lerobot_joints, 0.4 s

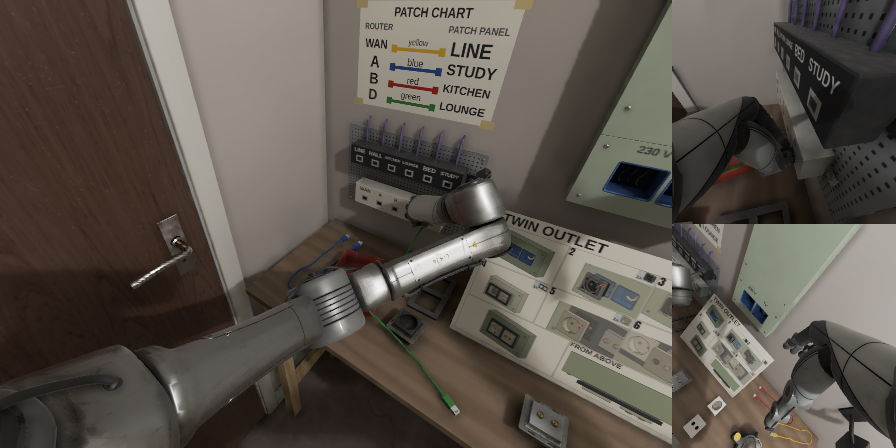R joints 18 100 32 116 102 -98 36, 444 -483 1329, 0 0 -100, 100 0 0, 104, tips 9 -10 133, 25 112 135, 7 113 135, -11 113 131. L joints 62 -2 -38 58 -8 -100 133, 811 8 968, 55 -13 -82, -19 -98 3, 1, tips 17 -38 134, 17 -61 135, 7 -49 67, -11 -47 60. Torso joints 717. Base. Head 19 37. Camera 134 26 1431, 76 26 -60, 32 -95 0
{"right_j1.pos": 18.3, "right_j2.pos": 99.8, "right_j3.pos": 32.4, "right_j4.pos": 116.4, "right_j5.pos": 101.9, "right_j6.pos": -98.4, "right_j7.pos": 36.0, "right_grip.pos": 100, "right_thumb_x.pos": 8.8, "right_thumb_y.pos": -9.9, "right_thumb_z.pos": 133.1, "right_index_x.pos": 24.9, "right_index_y.pos": 112.2, "right_index_z.pos": 134.9, "right_middle_x.pos": 6.5, "right_middle_y.pos": 112.7, "right_middle_z.pos": 135.4, "right_ring_x.pos": -11.4, "right_ring_y.pos": 113.1, "right_ring_z.pos": 131.4, "left_j1.pos": 62.2, "left_j2.pos": -1.7, "left_j3.pos": -38.3, "left_j4.pos": 57.5, "left_j5.pos": -8.4, "left_j6.pos": -100.0, "left_j7.pos": 132.7, "left_grip.pos": 1, "left_thumb_x.pos": 16.5, "left_thumb_y.pos": -38.1, "left_thumb_z.pos": 133.9, "left_index_x.pos": 17.3, "left_index_y.pos": -61.3, "left_index_z.pos": 135.2, "left_middle_x.pos": 7.2, "left_middle_y.pos": -49.0, "left_middle_z.pos": 67.3, "left_ring_x.pos": -11.1, "left_ring_y.pos": -47.0, "left_ring_z.pos": 59.6, "t1.pos": 717.2, "forward.pos": 0.0, "left.pos": 0.0, "turn_left.pos": 0.0, "pan.pos": 19.0, "tilt.pos": 36.8}

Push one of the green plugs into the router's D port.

{"right_j1.pos": 18.3, "right_j2.pos": 99.7, "right_j3.pos": 32.7, "right_j4.pos": 116.5, "right_j5.pos": 101.9, "right_j6.pos": -98.7, "right_j7.pos": 36.1, "right_grip.pos": 100, "right_thumb_x.pos": 8.8, "right_thumb_y.pos": -9.9, "right_thumb_z.pos": 133.1, "right_index_x.pos": 24.9, "right_index_y.pos": 112.2, "right_index_z.pos": 134.9, "right_middle_x.pos": 6.5, "right_middle_y.pos": 112.7, "right_middle_z.pos": 135.4, "right_ring_x.pos": -11.4, "right_ring_y.pos": 113.1, "right_ring_z.pos": 131.4, "left_j1.pos": 61.0, "left_j2.pos": -1.4, "left_j3.pos": -38.2, "left_j4.pos": 59.9, "left_j5.pos": -9.3, "left_j6.pos": -101.0, "left_j7.pos": 132.6, "left_grip.pos": 0, "left_thumb_x.pos": 20.5, "left_thumb_y.pos": -72.9, "left_thumb_z.pos": 117.4, "left_index_x.pos": 23.8, "left_index_y.pos": -28.4, "left_index_z.pos": 117.3, "left_middle_x.pos": 6.7, "left_middle_y.pos": -49.0, "left_middle_z.pos": 67.2, "left_ring_x.pos": -11.3, "left_ring_y.pos": -46.3, "left_ring_z.pos": 59.9, "t1.pos": 717.2, "forward.pos": -0.1, "left.pos": 0.0, "turn_left.pos": 0.0, "pan.pos": 18.9, "tilt.pos": 36.8}
